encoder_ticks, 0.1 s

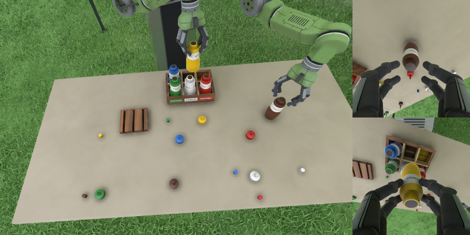R joints -44 -46 64 107 106 151 64, 316 -33 1029, 25 0 -97, -2 100 -1, 30, tips 19 -23 146, 18 23 146, -18 23 146, -18 -23 146. L joints 14 16 28 58 152 122 -29, 587 261 915, 10 -23 -97, 91 41 0, 47, tips 19 31 146, 18 -32 147, -18 -32 146, -18 31 147. Torso joints 807. Base. Camera 883 -262 1595, -46 10 -88, 32 95 -5
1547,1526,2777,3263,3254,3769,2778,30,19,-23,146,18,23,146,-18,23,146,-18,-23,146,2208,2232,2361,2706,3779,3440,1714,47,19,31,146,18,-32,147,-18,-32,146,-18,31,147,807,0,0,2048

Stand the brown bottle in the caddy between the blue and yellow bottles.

1471,1573,2695,3278,3267,3746,2864,15,18,-9,141,18,2,138,-18,3,139,-18,-2,138,2206,2226,2366,2706,3780,3435,1719,48,19,32,146,18,-32,147,-18,-32,146,-18,32,147,807,0,0,2048
